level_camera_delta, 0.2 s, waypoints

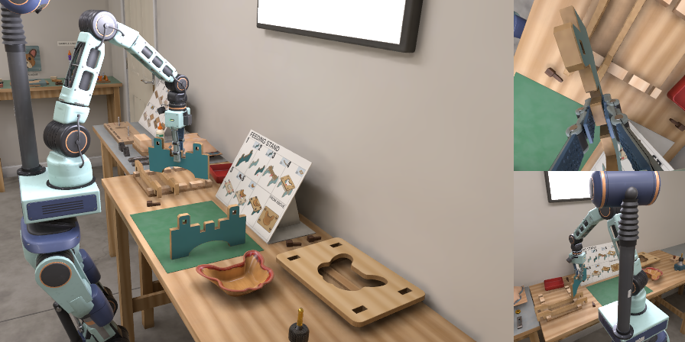R -275 597 1730, 1 100 0, 30 0 95, 15. Base. Camera 768, 1 35 94, 100 -4 0

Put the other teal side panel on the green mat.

R506505451499473500485
